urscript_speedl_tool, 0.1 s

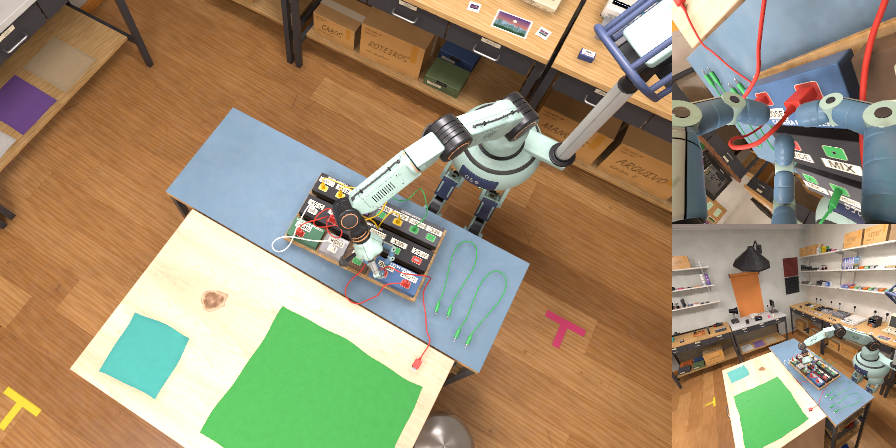R 175 1531 483, 47 79 -39, 7 41 91, 24, tips 0 -21 133, 17 9 132, -17 10 132. Base. Camera 1626, 2 92 38, 100 -2 0

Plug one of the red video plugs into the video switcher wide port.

speedl(in_tool([-0.021, -0.021, -0.126, 0.00, 0.00, 0.00]), a=5)
rq_move(211)
set_thumb([0.000, 0.000, 0.000])
set_index([0.000, 0.000, 0.000])
set_middle([0.010, -0.010, 0.009])
set_base([0.000, 0.000, 0.00])
